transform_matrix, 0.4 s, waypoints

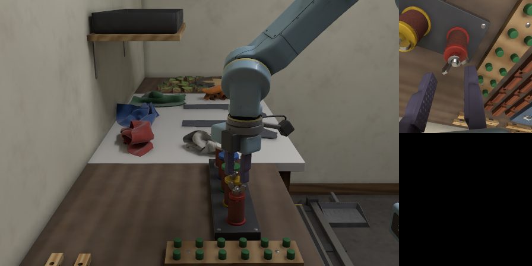R 545 4 125, 0 0 -100, -57 82 0, 34. Base. Camera 635 700 444, -1 -95 -32, -100 1 0
matrix: -0.820 -0.572 0.001 0.545 -0.572 0.820 -0.001 0.004 0.000 -0.001 -1.000 0.125; gripper: 0.034
base: 0.000 0.000 0.000

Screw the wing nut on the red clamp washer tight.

matrix: -0.319 -0.948 0.001 0.540 -0.948 0.319 -0.001 -0.003 0.001 -0.001 -1.000 0.125
